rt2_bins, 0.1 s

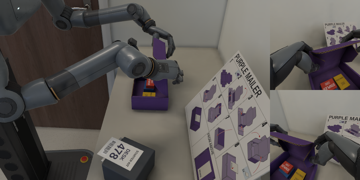R 574 -55 945, 10 61 -79, 99 -1 12, 37, tips 16 20 124, 26 73 124, 6 73 125, -15 74 121. L 591 123 936, -1 -62 -78, -97 20 -14, 20, tips 16 -28 124, 25 -65 126, 6 -64 125, -14 -64 121. Base. Camera 445 -754 1394, 2 81 -59, 100 -4 -2

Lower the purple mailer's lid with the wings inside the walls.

0 121 129 125 128 120 128 158 128 128 128 128 128 128 128 128 128 128 128 128 123 129 126 127 122 128 200 128 128 128 128 128 128 128 128 128 128 129 128 128 128 128
